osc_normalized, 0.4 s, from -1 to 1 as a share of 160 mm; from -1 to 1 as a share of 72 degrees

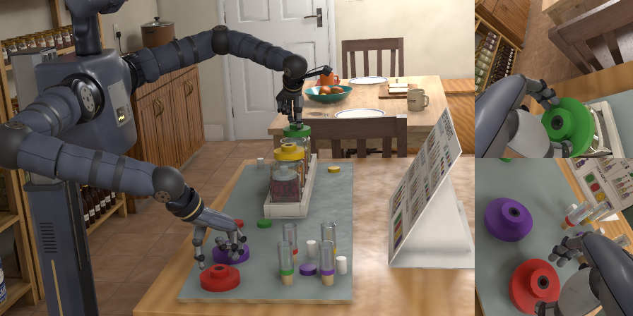R 457 -452 70, 0 0 -100, 78 62 0, 58, tips 15 10 124, 24 83 125, 6 83 125, -10 40 66, -21 39 60. L 571 334 172, 1 0 -100, 30 -95 0, 53, tips 15 -13 125, 24 -81 126, 6 -81 125, -10 -40 66, -22 -39 59. Base. Camera 753 -1741 669, -17 95 -28, 98 16 -8

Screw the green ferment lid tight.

[0.000, 0.000, 0.000, 0.000, 0.000, 0.000, -0.20, 0.000, 0.000, 0.000, 0.000, 0.000, 0.000, 0.000, 0.000, 0.000, 0.000, 0.000, 0.000, 0.000, 0.000, 0.000, 0.000, -0.006, 0.005, 0.002, -0.001, 0.214, -0.11, 0.000, 0.000, 0.000, 0.000, 0.000, 0.000, 0.000, 0.000, 0.000, 0.000, 0.000, 0.000, 0.000, 0.000, 0.000, 0.000, 0.000, 0.000]
